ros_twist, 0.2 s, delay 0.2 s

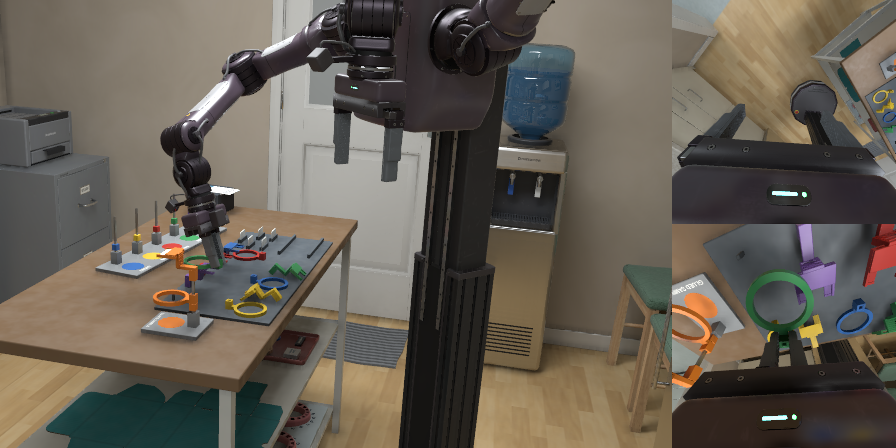R 381 -243 106, -18 28 -94, -84 -55 -1, 13. L 424 376 458, 0 0 -100, 0 -100 0, 110. Base. Camera 1000 1205 661, -52 -81 -28, -85 53 5

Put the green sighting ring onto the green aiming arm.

right_twist: {linear: {x: -0.022, y: -0.156, z: 0.047}, angular: {x: 0.05, y: 0.00, z: -0.93}}
right_gripper: {position: 0.000}
left_twist: {linear: {x: 0.000, y: -0.002, z: 0.001}, angular: {x: 0.00, y: 0.00, z: 0.00}}
left_gripper: {position: 0.110}
cmd_vel: {linear: {x: 0.000, y: 0.000}, angular: {z: 0.00}}
